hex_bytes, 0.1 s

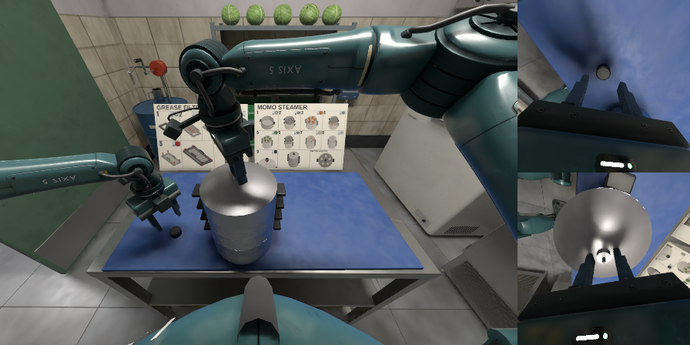R -46 250 297, 12 99 6, -47 0 88, 35. L -269 434 303, 0 100 1, 58 -1 82, 52. Base. Head 0 40. Camera 525, 0 64 77, 100 0 0

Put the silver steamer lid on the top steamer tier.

8008008008008008009B8800800800800800800863800800800800800
